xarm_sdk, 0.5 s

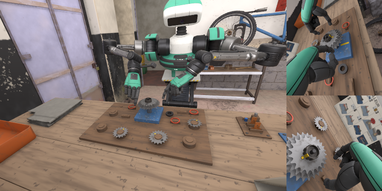R 506 -201 117, 9 -17 -98, 93 36 2, 36, tips 16 12 124, 16 82 125, 6 44 74, -10 40 66, -22 38 60. L 443 3 112, -1 -2 -100, -36 93 -2, 0, tips 33 -78 94, 29 -114 120, 6 -40 64, -10 -38 59, -22 -37 54. Base. Camera 1054 43 421, -85 -31 -43, -29 95 -10
right.set_servo_cartesian([505.9, -201.0, 117.2, 178.8, 11.1, 110.6])
right.set_gripper_position(315)
right.move_thumb(16.2, 12.1, 123.9)
right.move_index(15.6, 81.6, 125.1)
right.move_middle(6.4, 43.8, 74.2)
right.move_ring(-10.0, 40.4, 66.5)
right.move_little(-21.6, 38.5, 59.5)
left.set_servo_cartesian([442.9, 2.6, 112.0, -178.8, -0.8, -159.0])
left.set_gripper_position(0)
left.move_thumb(32.6, -78.2, 94.3)
left.move_index(28.8, -113.6, 120.1)
left.move_middle(5.7, -40.3, 64.3)
left.move_ring(-9.9, -37.9, 58.6)
left.move_little(-21.9, -37.0, 54.3)
base.move(0.0, 0.0, 0.0)

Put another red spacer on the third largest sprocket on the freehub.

right.set_servo_cartesian([506.8, -201.6, 124.5, 178.8, 11.1, 110.7])
right.set_gripper_position(321)
right.move_thumb(15.8, 11.6, 123.8)
right.move_index(16.1, 81.7, 125.1)
right.move_middle(6.4, 43.8, 74.5)
right.move_ring(-10.1, 40.1, 66.2)
right.move_little(-21.4, 38.5, 59.5)
left.set_servo_cartesian([443.4, 3.3, 121.2, -179.0, -0.8, -159.0])
left.move_index(28.8, -110.3, 121.2)
left.move_middle(5.7, -39.7, 64.4)
left.move_ring(-10.0, -37.4, 59.2)
left.move_little(-21.7, -37.1, 54.3)
base.move(0.0, 0.1, 0.0)
